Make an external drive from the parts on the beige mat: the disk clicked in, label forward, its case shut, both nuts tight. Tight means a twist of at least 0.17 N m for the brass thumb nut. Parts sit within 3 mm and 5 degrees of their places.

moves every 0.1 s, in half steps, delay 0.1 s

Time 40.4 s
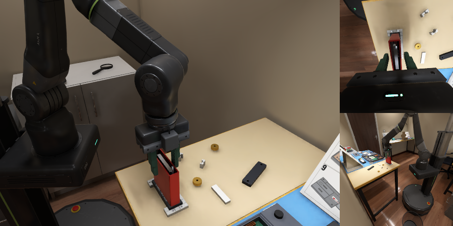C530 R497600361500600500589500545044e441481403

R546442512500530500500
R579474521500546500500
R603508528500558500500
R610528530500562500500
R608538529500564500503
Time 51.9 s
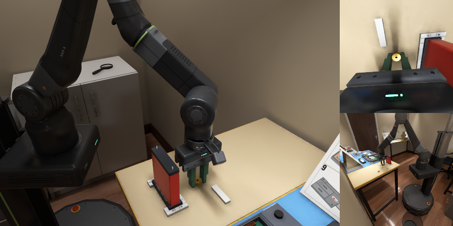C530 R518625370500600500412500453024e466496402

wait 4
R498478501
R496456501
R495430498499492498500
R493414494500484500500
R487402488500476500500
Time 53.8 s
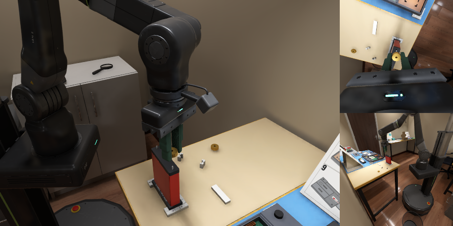C530 R502584352500600500437500422024e438480402

hold
R497498503
R497502503
R498516501
R498532501
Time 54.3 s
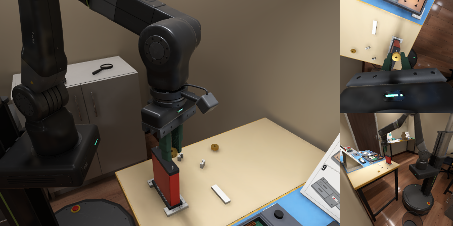C530 R502586352500600500437500422024e439481402

R498534501
R499526503
R499518503
R499516503
R498510501
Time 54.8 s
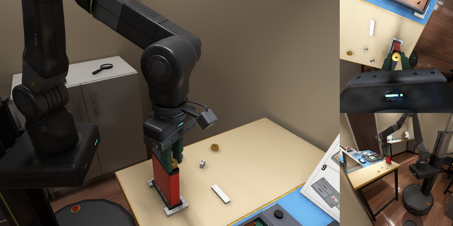C530 R502593352500600500437500422024e442482400

hold
hold
R498502501500550500500
R498502501500600500500
R498502501500622500500
R496502501500624500500
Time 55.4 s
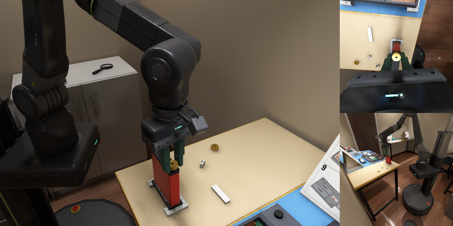C530 R502593352500600500414500448024e442482400

R496502501500624500500
R496502501500624500500
R497502503500624500500
R497502503500622500500
R497502503500622500500
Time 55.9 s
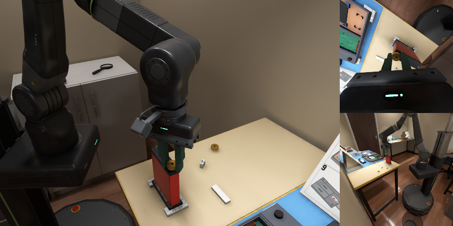C530 R502593352500600500423500564024e442482400

R497502503500624500500
R497502503500624500500
R497502503500624500500
R497502503500624500500
R499502503500624500500
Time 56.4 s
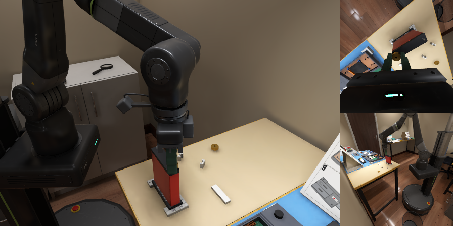C530 R502593352500600500513500599024e442482400

R499502503500624500500
R499502503499624498500
R499502503499624498500
R499502503502624499500
R499502503502624499500
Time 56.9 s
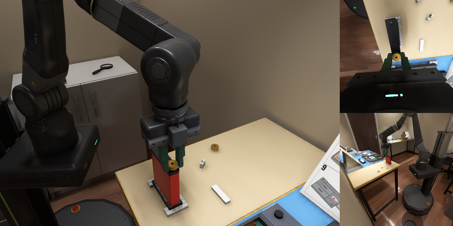C530 R502593352500600499595500531024e442482400

R499502503501624497500
R499502503499624498500
R499502503500624500500
R499502503500622500500
R498502501499622498500
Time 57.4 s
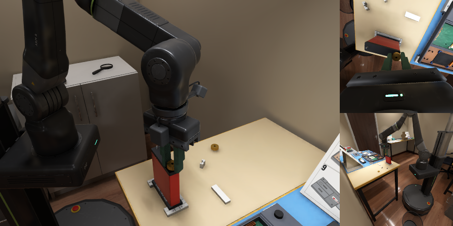C530 R502593352500600500560500420024e442482400

R498502501499624498500
R498502501500616500510
R498502501500574500508
R499502503500530500500
hold
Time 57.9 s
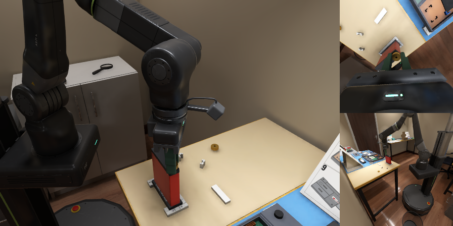C530 R502593352500600500477500403026e442482400

hold
hold
R498498501499492498500
R498498501499450498500
R496498501500404500500
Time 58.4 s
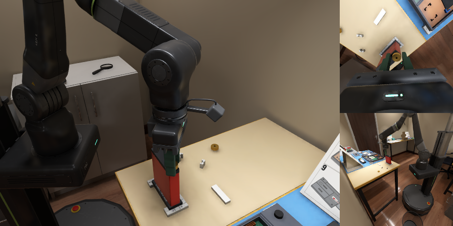C530 R502594352500600500490500400032e442482400

R496498501500382500500
R498498501500378500500
R499498503500378500500
R499498503500378500500
R498498501500378500500
